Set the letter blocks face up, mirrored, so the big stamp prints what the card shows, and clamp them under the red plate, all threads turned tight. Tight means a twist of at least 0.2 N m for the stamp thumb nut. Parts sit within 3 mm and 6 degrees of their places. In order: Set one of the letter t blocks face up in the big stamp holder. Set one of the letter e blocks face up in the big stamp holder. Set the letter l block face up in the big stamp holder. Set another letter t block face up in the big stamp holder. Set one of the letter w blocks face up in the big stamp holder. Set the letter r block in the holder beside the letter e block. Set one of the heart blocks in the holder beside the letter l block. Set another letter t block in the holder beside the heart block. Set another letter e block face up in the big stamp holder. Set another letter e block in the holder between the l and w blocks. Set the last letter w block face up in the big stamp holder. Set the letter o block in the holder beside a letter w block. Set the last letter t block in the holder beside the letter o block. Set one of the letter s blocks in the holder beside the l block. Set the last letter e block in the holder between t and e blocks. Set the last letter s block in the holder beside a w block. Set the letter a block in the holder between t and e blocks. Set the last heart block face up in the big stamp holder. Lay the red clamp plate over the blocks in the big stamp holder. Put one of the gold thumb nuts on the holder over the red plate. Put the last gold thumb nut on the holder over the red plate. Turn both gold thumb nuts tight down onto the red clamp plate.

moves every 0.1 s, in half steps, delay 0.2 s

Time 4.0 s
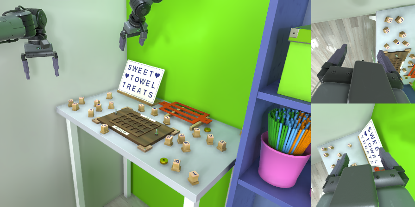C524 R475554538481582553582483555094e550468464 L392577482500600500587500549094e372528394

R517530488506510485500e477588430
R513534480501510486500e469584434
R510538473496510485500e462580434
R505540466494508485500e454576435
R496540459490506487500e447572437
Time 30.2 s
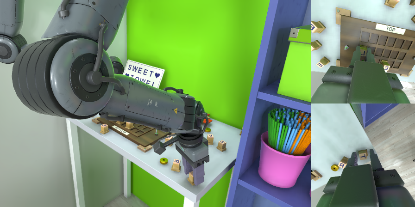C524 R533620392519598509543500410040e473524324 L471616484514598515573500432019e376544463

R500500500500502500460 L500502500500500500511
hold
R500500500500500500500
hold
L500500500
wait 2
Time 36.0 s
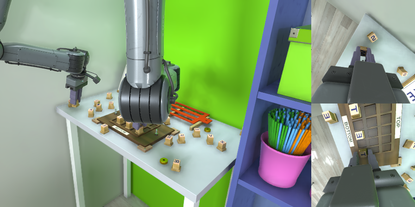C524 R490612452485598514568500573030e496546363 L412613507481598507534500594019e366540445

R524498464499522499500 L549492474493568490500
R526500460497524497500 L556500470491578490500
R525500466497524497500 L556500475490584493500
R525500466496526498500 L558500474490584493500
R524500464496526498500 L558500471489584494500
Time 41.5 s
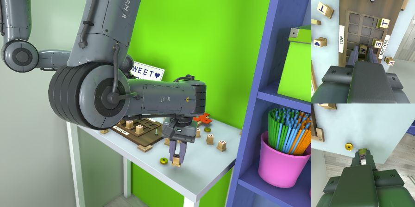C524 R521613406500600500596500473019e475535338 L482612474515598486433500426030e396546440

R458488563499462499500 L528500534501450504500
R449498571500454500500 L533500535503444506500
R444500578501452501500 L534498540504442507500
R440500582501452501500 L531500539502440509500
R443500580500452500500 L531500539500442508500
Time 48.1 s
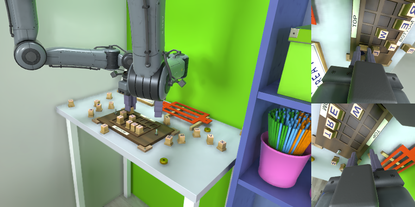C524 R509609475499600500489500599040e501546396 L478613491500600500432500427019e396548457

R514520509
R503520500
R499514499
hold
hold
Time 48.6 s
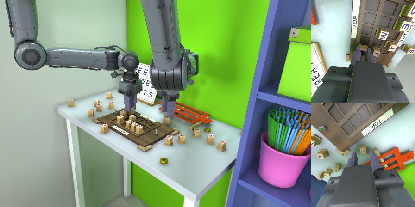C524 R518613481500600500462500593040e512543402 L478614491500600500432500426019e396548457

R500506500500498500500 L499502501
R500514500 L497504500
R501520501 L499508499
R501524501 L500510500
R500522500 L500508500
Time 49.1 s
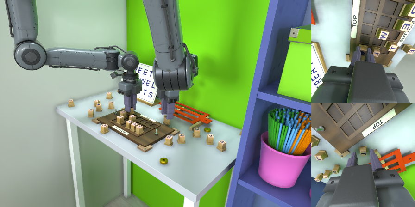C524 R517615481500600499461500592040e514543401 L478614491500600500432500426019e396548457

R499514499 L500506500
hold
hold
hold
hold
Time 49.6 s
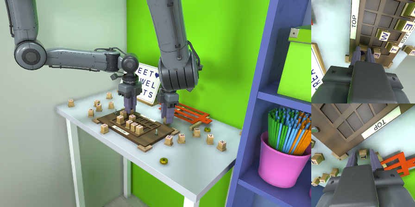C524 R517620481500600499462500592040e517542401 L478616491500600500432500426019e396548458

R500500500501500499460 L500502500500500500511
hold
R500500500
hold
hold
hold
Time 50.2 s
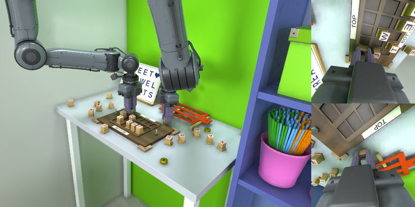C524 R518620481500600500462500592020e517542401 L478616491500600500432500426019e396548458

hold
hold
hold
hold
R500488500 L500490500
R500468500 L500472500
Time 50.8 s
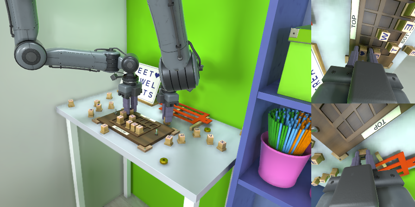C524 R518620481500600500462500592019e517542401 L478616491500600500432500426030e396548458

R496450501499504501500 L494466500500498500500
R489438502499510501500e425512510 L486472499500492500500
R472446504500524500500e414512503 L469482502500484500510
R452470504499544499500 L450492502500474500500
R436490507499560499500 L439500502499468501500
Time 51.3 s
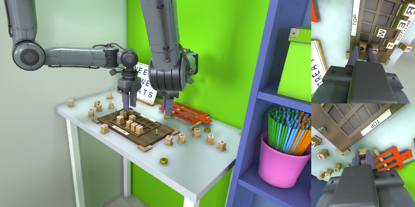C524 R517609481500600501465499594019e508544402 L476610491500600500434500425030e395548454

R426498511500570500500 L433500501500466500500
R422500512500574500500 L432500503500464500500
R417500511500576500500 L429500503500462500500
R424500512501572501500 L431500501500462500500
R433500510501564501500 L431500501501462501500
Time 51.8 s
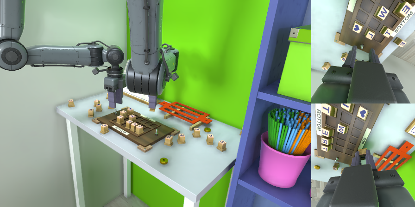C524 R502605483500600500514500599019e496546399 L462609491500600500456500410040e383546445

R449508506500548500500 L432500503501464501500
R472520504500528500500 L432500503500464500500
R489532502500512500500 L442502502500468500500
R497538500 L457502501500476500500
R501530501 L472500502500484500500
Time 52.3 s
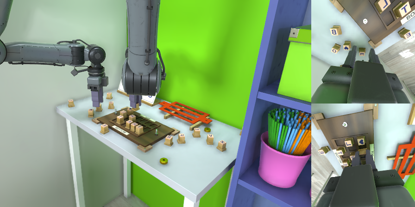C524 R483607486500600500566500575019e494546399 L441609492500600500494500400040e374540433

R503516500 L487500501
R500506500 L497500500
hold
hold
L500500500
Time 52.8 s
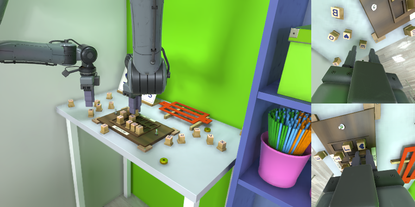C524 R483614486500600500567500574019e497546400 L434609492500600500507500400040e373538428

hold
R500500500
R499502499
R499506499
R500510500500502500500
R501510501
R500508500
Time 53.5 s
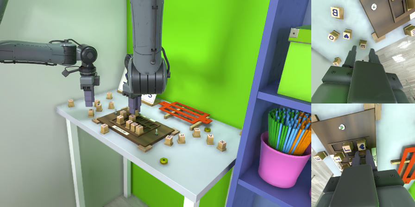C524 R483614486500600500567500574019e497546400 L434609492500600500507500400040e372538428

hold
hold
R500500500
hold
hold
R500500500500500500511
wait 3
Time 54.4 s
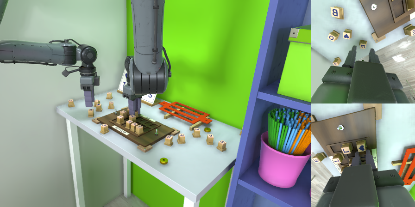C524 R483616486500600500568500573019e498545400 L434609492500600500507500400040e372538428

hold
hold
R500490500
R500474500
R495466494
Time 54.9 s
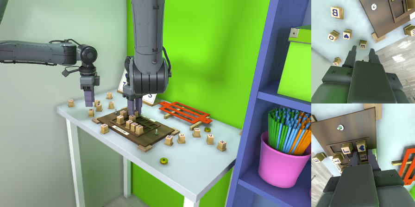C524 R483616486500600500568500573030e498545400 L434609492500600500507500400040e372538428

R486470485500498500500
R469482469500498500510
R452494451500498500500
R439500437500496500500
R431500431500496500500
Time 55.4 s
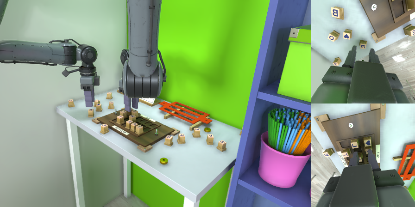C524 R478609481500600500567500574030e494547395 L434609492500600500507500400040e373538428

R429500432499496501500
R433502434499496501500
R443504444500496500500
R459508459
R477514478
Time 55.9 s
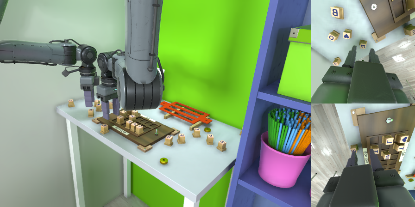C524 R460609463500600500564500576040e493548382 L434609492500600500507500400040e373538428

R490520493
R500520500
R503512500
R500504500
hold
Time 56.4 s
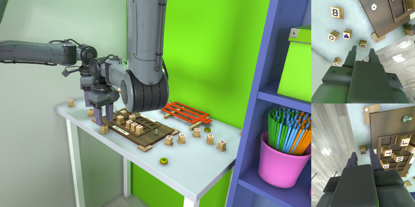C524 R456613458500600500564500577040e496548380 L434609492500600500507500400040e372538428

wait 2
R500506500
R497512500
R499520501
R500526500
R500522500
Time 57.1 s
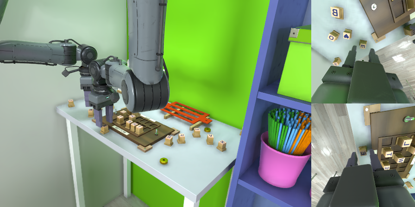C524 R455615458500600500564500577040e496548380 L434609492500600500507500400040e372538428

R500512500
R500506500
R500502500
hold
hold
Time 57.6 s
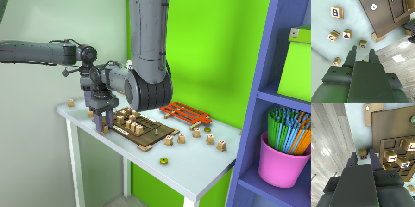C524 R455620458500600500564500577040e498548382 L434609492500600500507500400040e372538428

R500500500500500500460
hold
R500500500
hold
hold
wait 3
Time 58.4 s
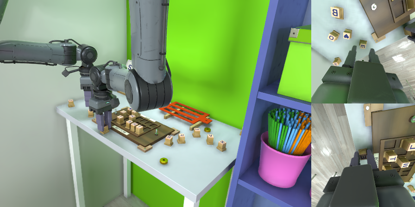C524 R455620458500600500564500577020e498548382 L434609492500600500507500400040e372538428

R500488500
R500468500
R504450502
R511436506
R528444512
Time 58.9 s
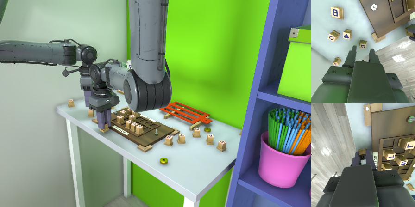C524 R455616458500600500564500577019e497548381 L434609492500600500507500400040e372538428

R551470523499502499500
R571490535 L500498500500498500500
R582498542500504500500
R587500542
R587500542500504500500 L500502500
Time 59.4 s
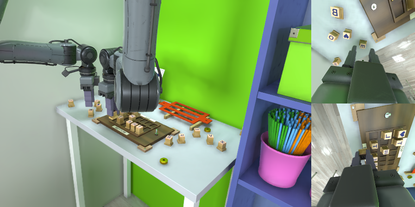C524 R466605464500600500565500576019e491548379 L434609492500600500507500400040e372538428

R583500540
R574498536501504499500
R556508525 L500502500
R532520514 L500506500
R514532506 L500514500
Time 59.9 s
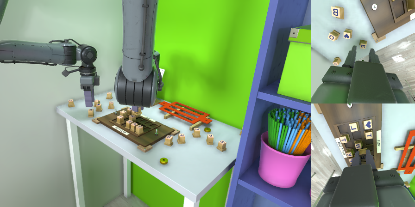C524 R489605474500600500567500574019e492548387 L434609492500600500507500400040e372538428

R504538502 L500520500
R501532499 L500520500
R500516500 L500512500
R499506501
hold
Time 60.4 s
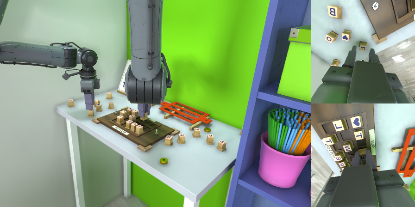C524 R493613476500600500568500574019e497548389 L434613492500600500507500400040e372538429

hold
hold
R499502499 L500506500
R500504497 L500514500
R500506497 L500522500
R500508500 L500526500
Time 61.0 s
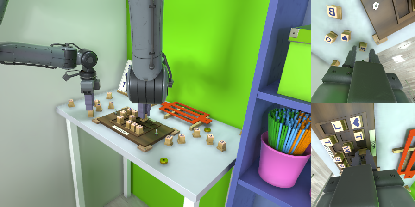C524 R493614476500600500568500574019e498547389 L434614492500600500507500400040e372539430

R500508500 L500522500
R500506500 L500512500
R500506500 L499506499
hold
hold
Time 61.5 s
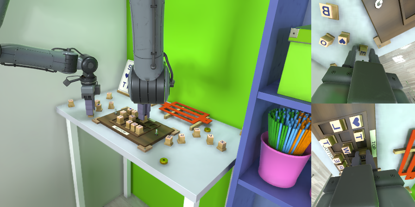C524 R493616476500600500568500574019e499547389 L434619492500600500508500400040e371539432

hold
R500500500500500500511 L500500500500502500460
hold
hold
hold
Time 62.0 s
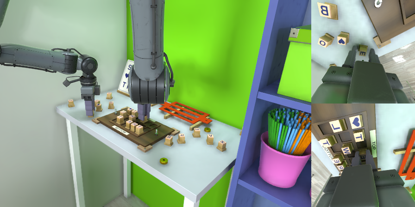C524 R493616476500600500568500574019e499547389 L434620492500600500507500400040e371539432

R500500500
hold
hold
hold
R500490500 L500488500
R500474500 L500468500
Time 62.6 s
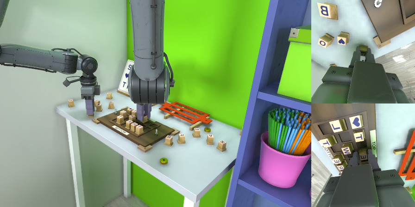C524 R493616476500600500568500574030e499547389 L434620492500600500507500400019e371539432

R502466496500494500500 L504448499
R508472488500484500500 L510436496499504501500
R518482475500464500510 L524446491499514501500
R529492460500442500500 L546470485500526500500
R535498449500426500500 L564488481500534500500
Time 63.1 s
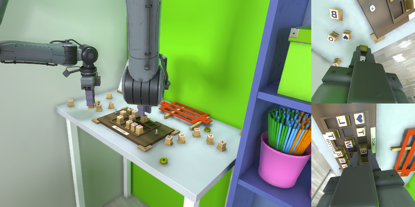C524 R494610474500600500561500580030e496548387 L435608492500600500504500400019e373538429

R538500444499418499500 L572498477500540500500
R542502442499416499500 L579500476500544500500
R542502442500416500500 L579500474500544500500
R539500442500416500500e478498474 L579500474499542499500
R538500441500414500500e476498468 L577500475499542499500
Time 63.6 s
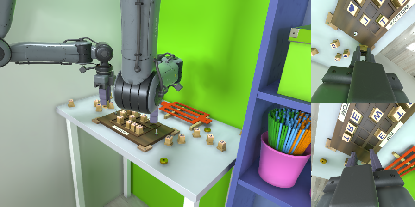C524 R504609460500600500492500600040e493548379 L454605486499600500469500405019e375543440

R539502442497416500500e477496464 L573500476499540499500
R539500445499418499500e479494465 L566500480500536500500
R532502455500430500500e488496473 L550508484500528500500
R521508467500450500500e501498477 L529522490500516500500
R512514484500470500500e519498480 L510532496
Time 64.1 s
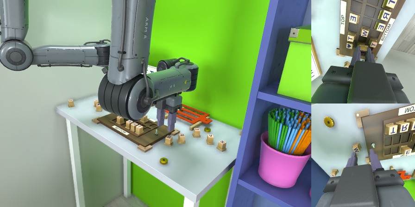C524 R515609444500600500424500565040e487547370 L474605480499600500436500423019e388547450

R505520493e538500479 L503538500499502499500
R501520499 L500532500
R501512499 L500518500
hold
hold
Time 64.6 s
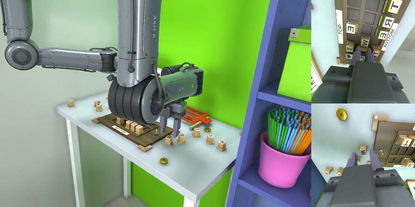C524 R518613441500600500413500549040e493547365 L476614479500600499432500426019e391548455

hold
hold
R500506500 L500502500
R500514500 L499504501
R500522500 L499506501
R500526500 L500510500
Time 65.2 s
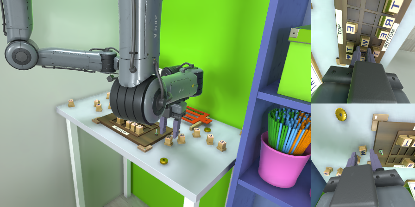C524 R517614441500600500413500550040e495547364 L476614479500600500432500426019e391548455

R501520499 L500510500
R501512499 L500506500
hold
hold
R500502500
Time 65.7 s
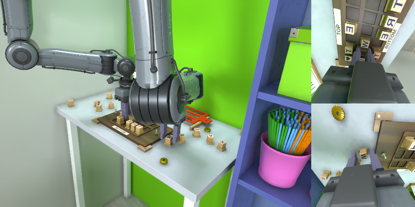C524 R518619441500600500413500550040e504546361 L476616479500600500432500426019e391548456

R500502500
hold
R500498500500500500460 L500502500501500501511
hold
R500500500
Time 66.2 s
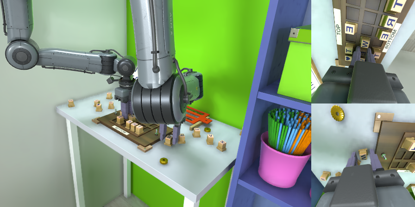C524 R518620441500600500413500550040e504546361 L476616479500600500432500426019e391548456

hold
hold
hold
hold
hold
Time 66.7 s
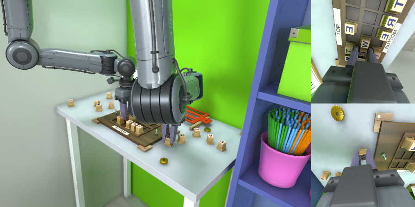C524 R518620441500600500413500550019e504546361 L476616479499600500432500426030e391548457

R500496500 L500496500
R499478501 L500482500
R497458503 L499468501
R495442507500506500500 L491466508500490500500
R494438511499516499500e383500545 L482474516500478500510
R485456519499536499500e430496527 L468486530500458500500
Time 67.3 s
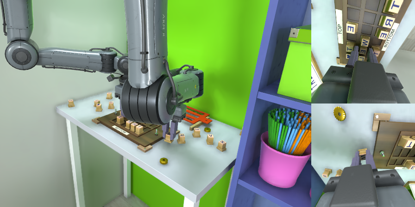C524 R517615441500600500413500550019e497547364 L476613479500600500432500426030e391548455

R479478530499556499500e487498509 L456496543500440500500
R477492543500570500500e518502502 L448500550500428500500
R473498547500576500500 L445500556500424500500
R470500547500578500500 L442500556500424500500
R470500547500580500500 L444500554501424501500
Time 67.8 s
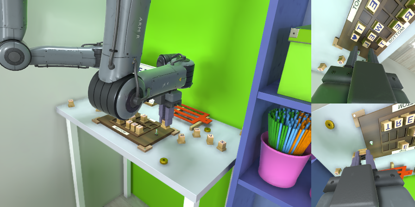C524 R513605448500600500440500580019e483547371 L466609488500600500471500404040e386547449

R470500547500580500500 L444500554501424501500
R470500550501580499500 L444500557503424500500
R471500548501580499500 L444500554501424501500
R471500546501578501500 L444500554500424500500
R473500544501570501500 L445500553500426500500
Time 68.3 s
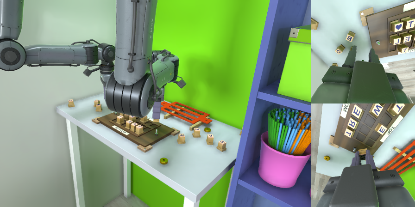C524 R505605461500600499511500599019e490548375 L450609503500600500543500410040e384545442

R476502536500560500500 L448502550501432501500
R486514523500540500500 L462504538501448501500
R494528511500520500500 L476510524500466500500
R499536501500508500500 L488518511500482500500
R500536500 L496522504
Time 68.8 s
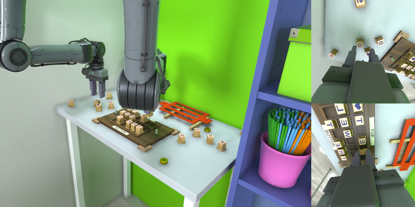C524 R498607471500600500565500576019e494548382 L437609517500600500589500454040e389546441

R500524500 L500516500
R499510501
L500502500
hold
R500500500
